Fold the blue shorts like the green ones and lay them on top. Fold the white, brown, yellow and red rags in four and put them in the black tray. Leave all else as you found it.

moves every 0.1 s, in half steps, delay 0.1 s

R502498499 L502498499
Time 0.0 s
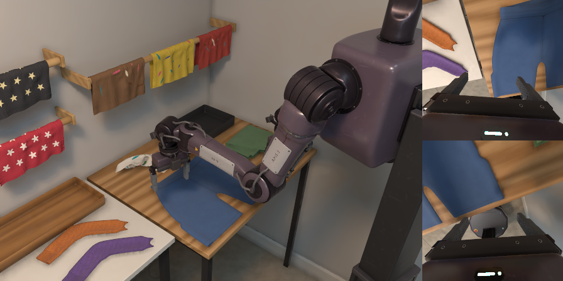C532 R571723562500600500583500555110e645665509 L470712516500600500583500555110e538661457

R503498498
R505498496 B502500500
R507500492 B504500500
R509500488 B506499500
R509500486 B508499500
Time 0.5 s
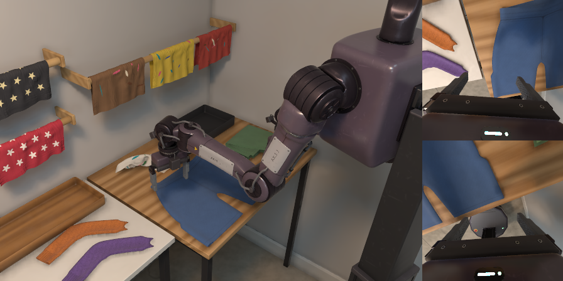C532 R572723562500600500583500555110e645665509 L470712517500600500583500555110e538661458

R512500483 B510499500
R514500482 B511500500
R514500479 B513499500
R515498476 B514499500
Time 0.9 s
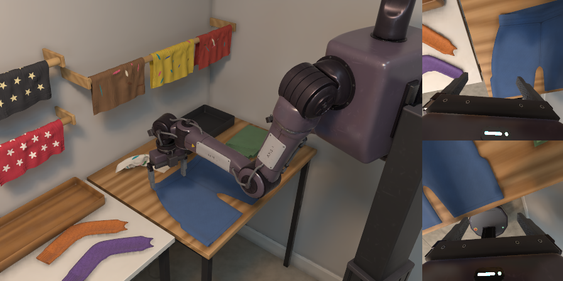C532 R572723562500600500583500555110e646665510 L467712521500600500583500555110e536661462

R516498475 B514499500
R517500472 B515499500
R518500471 B516499500
R518498474 B516499499
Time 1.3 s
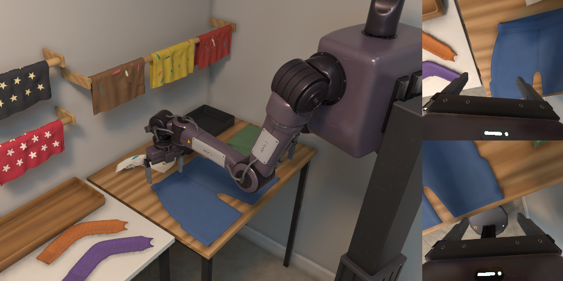C532 R571723562500600500583500555110e648665513 L464712527500600500583500555110e532661467

R515500474 B515499499
R515500474 B515499500
R518498474 B514499500
R517498477 B513499500
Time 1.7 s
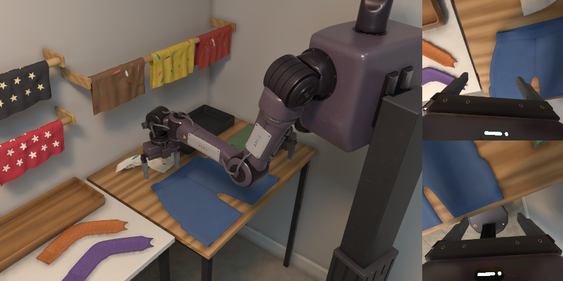C532 R571723562500600500583500555110e649664516 L461712533500600500583500555110e529661473

R513500478 B512499500
R511500482 B511499500
R511498484 B509500500
R509498486 B508500500
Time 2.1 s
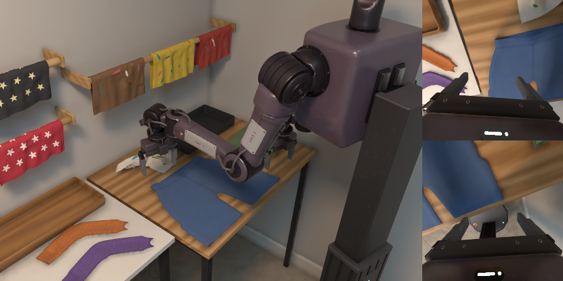C532 R571723563500600500583500555110e651664519 L458712538500600500583500555110e526661478

R509500488 B506500500
R507500492 B504499500
hold
R503498498
